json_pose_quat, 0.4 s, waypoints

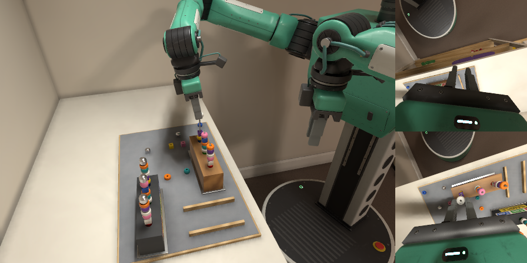R 552 -207 181, -15 8 -99, 44 90 1, 20. L 453 103 241, 1 -1 -100, 71 71 0, 20. Camera 906 372 587, -42 -70 -57, -84 53 -3
{"right": {"position": [0.552, -0.207, 0.181], "rotation": [0.082, -0.224, -0.971, -0.021], "gripper": 0.020}, "left": {"position": [0.453, 0.103, 0.241], "rotation": [0.005, 0.383, 0.924, -0.001], "gripper": 0.020}}

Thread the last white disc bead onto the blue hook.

{"right": {"position": [0.553, -0.207, 0.152], "rotation": [0.081, -0.224, -0.971, -0.023], "gripper": 0.015}, "left": {"position": [0.454, 0.103, 0.240], "rotation": [0.006, 0.383, 0.924, -0.001]}}
